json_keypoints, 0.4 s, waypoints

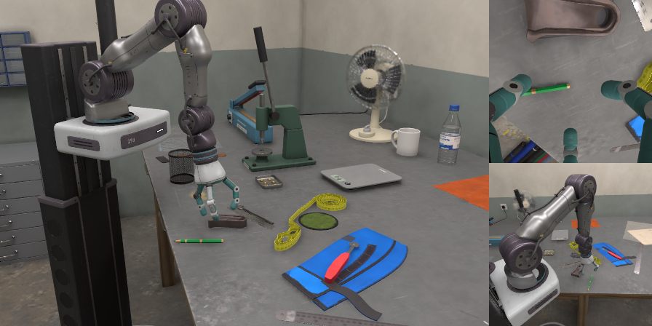R 396 -15 931, 23 -1 -97, 97 -11 23, 70, tips 0 -47 124, 33 19 120, -34 20 120. Camera 911 -846 1386, -44 84 -32, 88 47 -1
{"arm": {"points": [368.0, -13.8, 1048.1, 352.2, -10.5, 921.0, 439.4, -20.0, 941.9], "thumb": [0.0, -47.5, 123.5], "index": [33.4, 19.3, 119.5], "middle": [-34.1, 19.7, 120.5]}}

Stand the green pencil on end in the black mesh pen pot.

{"arm": {"points": [396.6, -36.7, 1010.2, 371.0, -35.2, 889.2, 431.2, -38.9, 891.5], "thumb": [0.0, -32.7, 114.2], "index": [18.0, 10.6, 111.3], "middle": [-18.7, 11.0, 111.4]}}
